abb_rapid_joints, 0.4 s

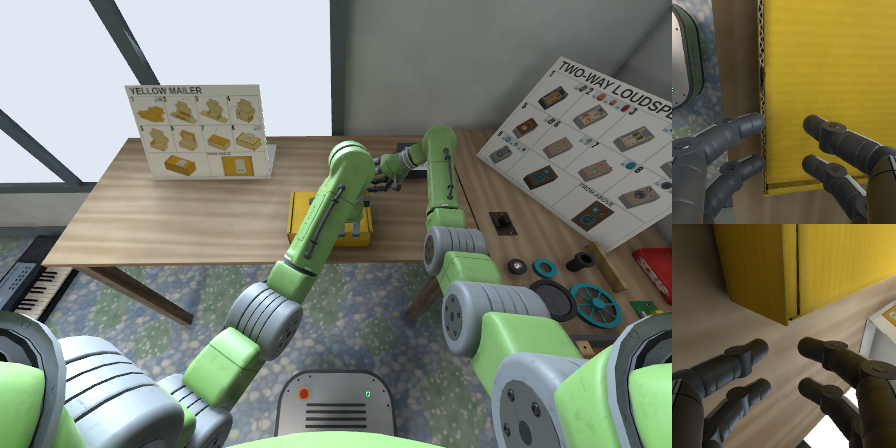R joints 6 45 5 50 78 -111 -52, 702 -96 69, 17 66 -73, 1 74 67, 22, tips 18 -19 146, 18 19 146, -18 19 147, -18 -19 147. L joints -30 -3 71 49 49 -139 -98, 516 -30 101, 17 -1 -99, 99 2 17, 28, tips 18 22 147, 18 -23 147, -18 -23 146, -18 23 147. Torso joints 653. Base. Head 0 55. Camera 107 -1 688, 57 0 -82, 0 -100 0
T_ROB_R: MoveAbsJ [6.3,45.3,4.7,49.9,78.5,-111.3,-51.6], vmax, fine, tool0;
T_ROB_R: g_MoveTo 21.7;
T_ROB_R: Set_thumb [18.1,-19.1,146.4];
T_ROB_R: Set_index [18.4,18.6,146.5];
T_ROB_R: Set_middle [-18.4,19.2,146.6];
T_ROB_R: Set_ring [-18.4,-19.0,146.8];
T_ROB_L: MoveAbsJ [-30.0,-2.6,70.7,49.3,48.5,-139.1,-97.5], vmax, fine, tool0;
T_ROB_L: g_MoveTo 28.3;
T_ROB_L: Set_thumb [18.0,21.7,146.6];
T_ROB_L: Set_index [18.4,-22.6,146.8];
T_ROB_L: Set_middle [-18.4,-23.1,146.5];
T_ROB_L: Set_ring [-18.4,23.3,146.8];
Set_torso [652.7];
Set_base [0.0,0.0,0.0];
Set_head [0.1,55.1];

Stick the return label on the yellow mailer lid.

T_ROB_R: MoveAbsJ [11.9,28.3,13.4,69.3,69.5,-100.9,-34.2], vmax, fine, tool0;
T_ROB_R: g_MoveTo 21.9;
T_ROB_R: Set_thumb [18.1,-19.2,146.4];
T_ROB_R: Set_index [18.4,18.8,146.4];
T_ROB_R: Set_middle [-18.4,19.4,146.6];
T_ROB_R: Set_ring [-18.4,-18.8,146.3];
T_ROB_L: MoveAbsJ [-13.2,2.1,73.4,44.3,65.7,-139.8,-106.6], vmax, fine, tool0;
T_ROB_L: g_MoveTo 0.0;
T_ROB_L: Set_thumb [18.0,14.0,146.4];
T_ROB_L: Set_index [18.4,-13.9,146.7];
T_ROB_L: Set_middle [-18.4,-14.6,146.4];
T_ROB_L: Set_ring [-18.4,14.3,146.9];
Set_base [0.2,0.0,0.0];
